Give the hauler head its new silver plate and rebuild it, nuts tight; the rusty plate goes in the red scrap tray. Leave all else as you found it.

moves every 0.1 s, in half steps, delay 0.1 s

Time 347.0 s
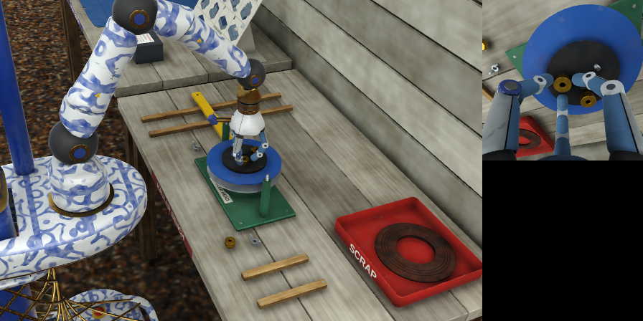C537 R516728560500600500524500597032t500476646i521512647m479512646e452621538

R498500499500380500500
R500500500500380500500
R500500500500378500500
R500500500500378500500
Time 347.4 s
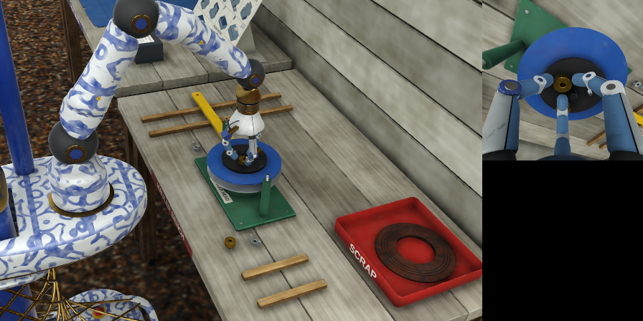C537 R516728560500600500440500580032t500476646i521512647m479512646e453621533

R500500500500380500500
R500506500500380500500
R500510500500388500500
R501508498500428500500
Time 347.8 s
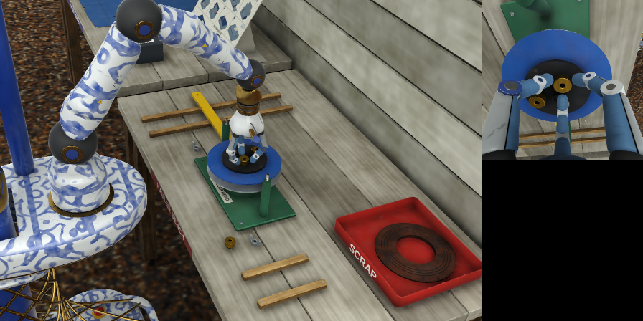C537 R516729560500600500401500516032t500476646i521512647m479512646e455621530

hold
R499500502500496500500
R499500502
hold
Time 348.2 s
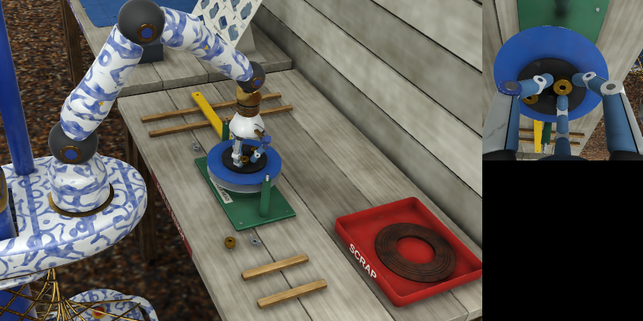C537 R516730560500600500400500494032t500476646i521512647m479512646e456622529

hold
hold
R500502500
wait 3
R500498500500502500500t500504500i496497500m504498500
hold
